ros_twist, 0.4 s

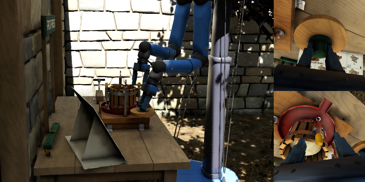R 409 123 227, 16 14 -98, -69 73 -1, 70. L 417 408 163, 38 10 -92, -25 97 0, 33. Base. Camera 626 2206 642, -10 -97 -21, -100 9 2

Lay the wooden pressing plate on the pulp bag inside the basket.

right_twist: {linear: {x: -0.010, y: -0.060, z: 0.092}, angular: {x: -0.01, y: 0.08, z: -0.13}}
right_gripper: {position: 0.070}
left_twist: {linear: {x: -0.024, y: -0.144, z: 0.104}, angular: {x: -0.06, y: 0.10, z: -0.28}}
left_gripper: {position: 0.000}
cmd_vel: {linear: {x: 0.000, y: 0.000}, angular: {z: 0.000}}
